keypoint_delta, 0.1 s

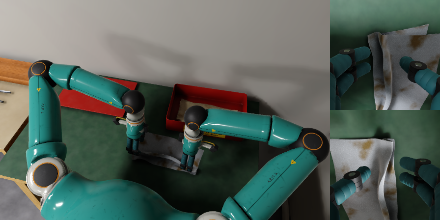R 95 850 509, 0 100 1, -33 1 -94, 38, tips 0 -28 146, 12 27 146, -12 27 147. L -91 852 573, 0 100 0, 33 -1 94, 38, tips 0 28 145, 12 -27 147, -12 -27 147. Base. Camera 924, 1 75 66, 100 -1 0

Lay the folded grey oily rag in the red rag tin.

R501506500499500500500500499t500500500i500501500m500500500 L500506499501500504499500496t500500500i500500500m500500500
